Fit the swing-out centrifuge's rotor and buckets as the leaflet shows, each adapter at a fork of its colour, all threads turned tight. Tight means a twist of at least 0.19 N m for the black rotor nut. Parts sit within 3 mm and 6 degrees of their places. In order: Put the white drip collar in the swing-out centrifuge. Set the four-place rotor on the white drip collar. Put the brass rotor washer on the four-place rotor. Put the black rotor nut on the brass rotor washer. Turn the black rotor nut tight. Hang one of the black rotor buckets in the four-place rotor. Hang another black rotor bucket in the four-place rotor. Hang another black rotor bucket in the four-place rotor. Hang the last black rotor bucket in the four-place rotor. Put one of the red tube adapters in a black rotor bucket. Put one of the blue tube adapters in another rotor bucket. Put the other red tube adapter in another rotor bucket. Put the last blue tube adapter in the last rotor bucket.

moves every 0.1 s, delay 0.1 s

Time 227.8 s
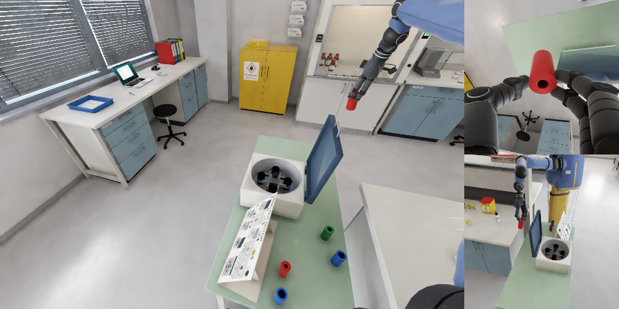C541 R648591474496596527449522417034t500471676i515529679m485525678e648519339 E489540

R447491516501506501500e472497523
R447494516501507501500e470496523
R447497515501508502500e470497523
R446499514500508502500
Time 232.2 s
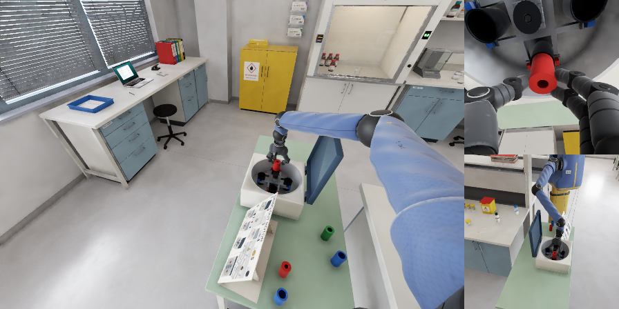C541 R573708471514597522415500553034t500471676i515529678m485525678e613579367 E489540

R500518498e489513503
R500513498e490510503
R500508498e492509502
R500503498
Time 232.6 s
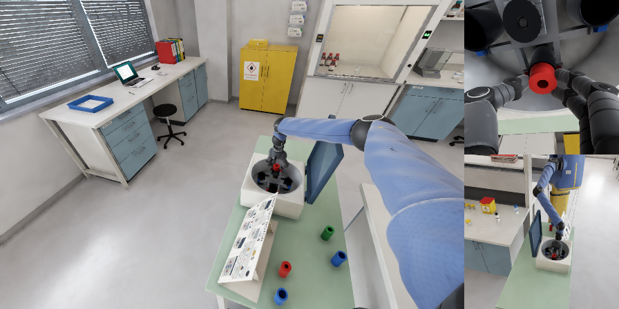C541 R574716471514597522415500553034t500471676i515529678m485525678e610583367 E489540

hold
hold
hold
Rt500507498i500493498m500495499
Rt500499500i500499500m500499500
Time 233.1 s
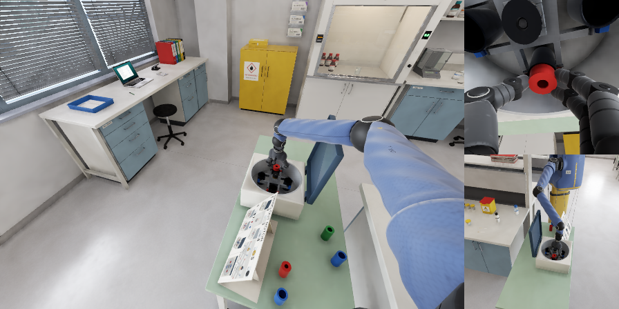C541 R574717471514597522415500553034t500471676i515529678m485525678e610584367 E489540

Rt500499500i500502500m500502500
Rt500498500i500503500m500503500
Rt500497500i500504500m500504500
Rt500495500i500506500m500507500
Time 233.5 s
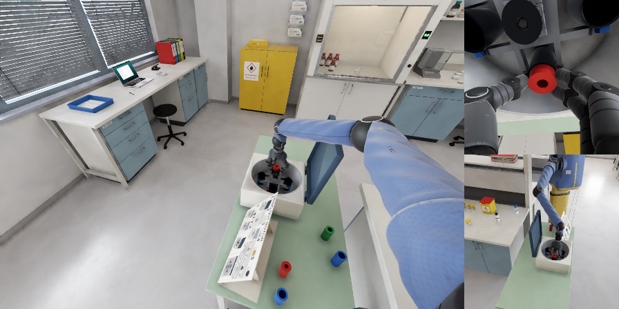C541 R574717471514597522415500553038t500468677i515531678m485527678e610584367 E489540

Ri500504500
Rt500498500m500505500
hold
hold
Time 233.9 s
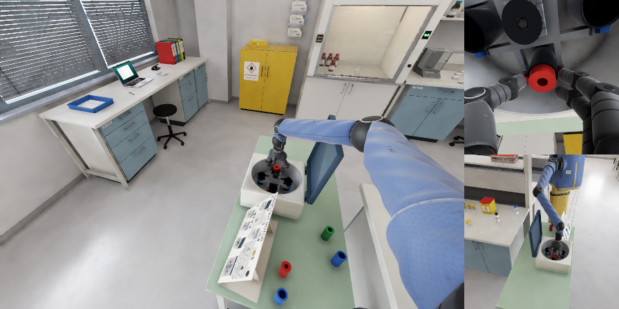C541 R574717471514597522415500553048t500464677i515535679m485534678e610584367 E489540

hold
hold
R499489499
R499479498t500498500i500502500m500502500
R498474492499500501500
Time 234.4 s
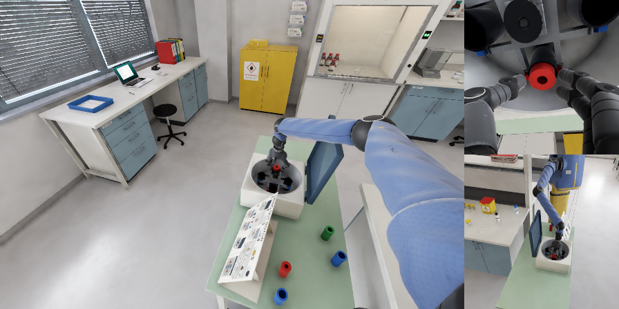C541 R574715471514597522415500553049t500464677i515535679m485535678e611583367 E489540

R496474484498500501500
R493471474497501502500
R489468466496501502500e520484492
R489467460496500502500e523483490
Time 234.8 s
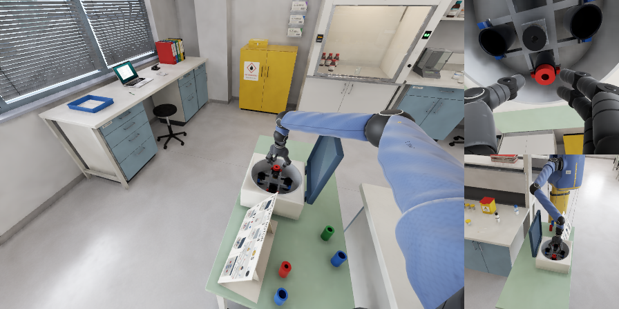C541 R572703463512597520416499554052t500462677i515537679m485537678e618577365 E489540

R487468457495500503500e521485490
R487468456494501503500e517488491
R486469456494500503500e514488493
R486470456493500503500e513486493
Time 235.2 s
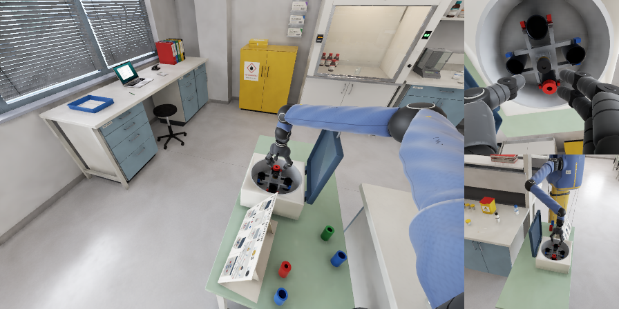C541 R566690445508599514416499554052t500462677i515537679m485537678e629570360 E489540

R487471456492500503500e511479494
R488472459492500504500e509471495
R489475463493501504500e508473495
R491480471494501503500e506483496
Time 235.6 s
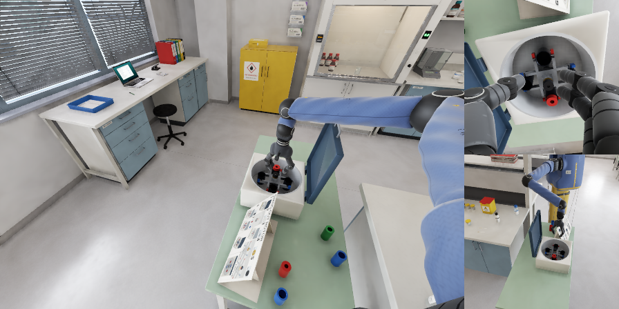C541 R561678427503600505415500553052t500462677i515537679m485537678e636559356 E489540

R493487479495500502500e501488499
R496492489e501491500
hold
hold
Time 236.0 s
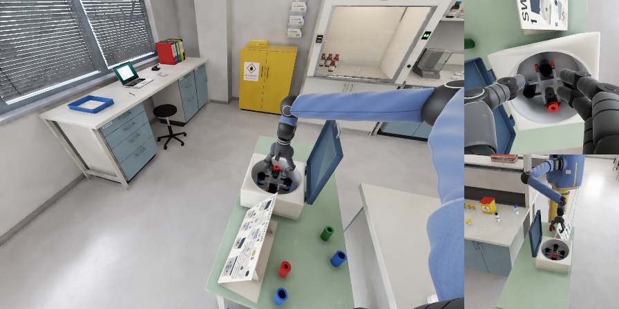C541 R559674420501600501416500554052t500462677i515537679m485537678e638553355 E489540

hold
hold
B501504496
B502513489
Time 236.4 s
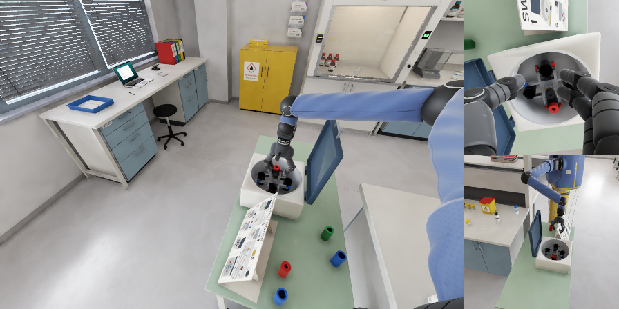C541 R559674419500600500416500554052t500462677i515537679m485537678e638553355 E489540

B504522481
B507530474
B509539467
B510546460
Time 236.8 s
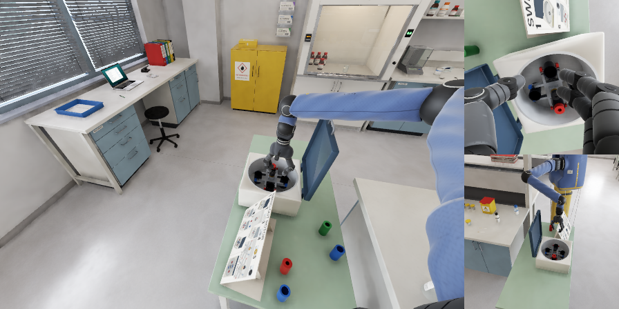C541 R558674419500600500416500554052t500462677i515537679m485537678e637553357 E489540

R499499499 B511552455
B513558450
B515562446
B515565444
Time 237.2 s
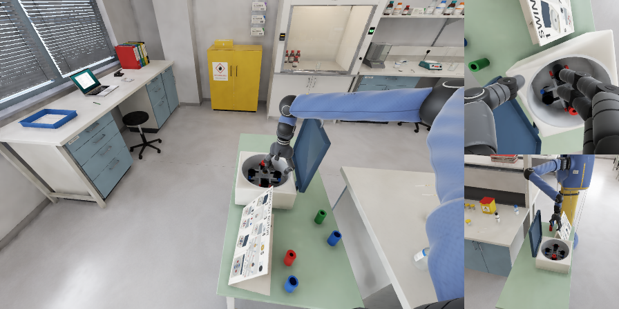C541 R559674420501600500416500554052t500462677i515537679m485537678e638553358 E489540

B515567443
B516567442
B516566442
B515564445
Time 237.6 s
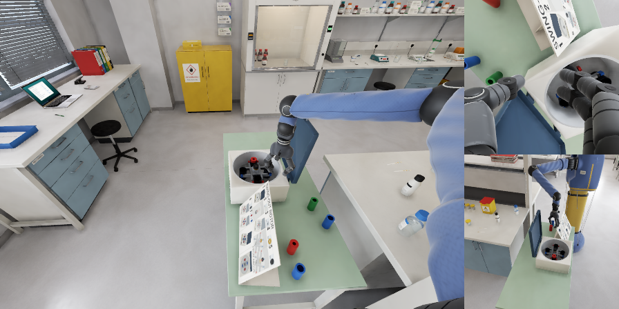C541 R559674420501600500416500554052t500462677i515537679m485537678e639553358 E489540

B514561448
B513556452
B511550457
B509543463
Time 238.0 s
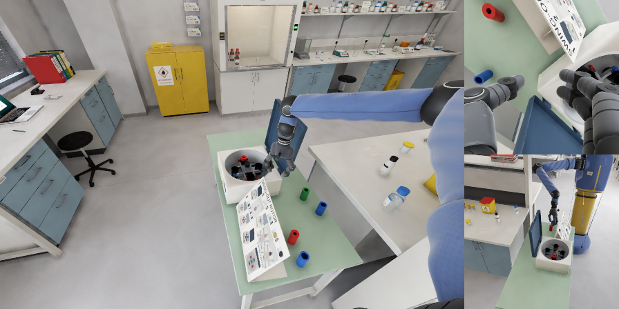C541 R560674420501600500416500554052t500462677i515537679m485537678e639553357 E489540

B508535469
B506527477
B503518485
B502509492
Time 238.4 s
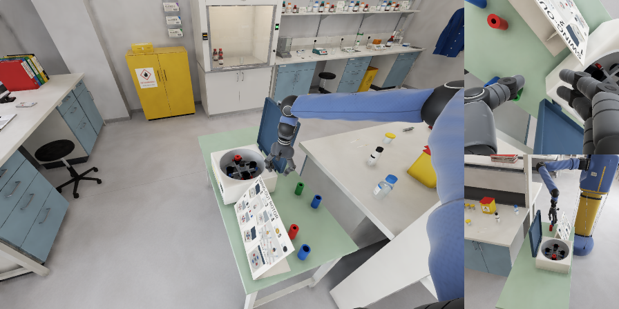C541 R560674420501600500416500554052t500462677i515537679m485537678e640553355 E489540

B503506494
B507511487
B514521476
B521531465
